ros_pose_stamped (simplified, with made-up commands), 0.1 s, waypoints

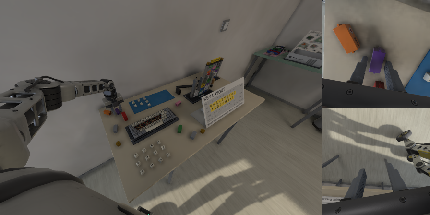R 300 -379 260, 0 0 -100, -94 35 0, 44. L 493 472 21, 0 0 -100, 82 -57 0, 36. Base. Head 19 45. Camera 117 27 557, 67 23 -71, 33 -94 0
right_pose: {position: {x: 0.3002, y: -0.3792, z: 0.2595}, orientation: {x: -0.571, y: 0.821, z: 0.000, w: 0.000}}
right_gripper: {position: 0.0438}
left_pose: {position: {x: 0.4934, y: 0.4724, z: 0.0211}, orientation: {x: -0.887, y: -0.461, z: -0.001, w: 0.001}}
left_gripper: {position: 0.0358}
base: {forward: 0.0000, left: 0.0000, turn_left: 0.000}
head: {pan: 0.333, tilt: 0.786}

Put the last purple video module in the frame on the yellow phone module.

right_pose: {position: {x: 0.2996, y: -0.3801, z: 0.2596}, orientation: {x: -0.572, y: 0.820, z: 0.001, w: 0.002}}
left_pose: {position: {x: 0.4935, y: 0.4723, z: 0.0219}, orientation: {x: -0.886, y: -0.463, z: 0.000, w: -0.001}}
left_gripper: {position: 0.0000}
base: {forward: 0.0002, left: 0.0000, turn_left: 0.000}
head: {pan: 0.328, tilt: 0.786}
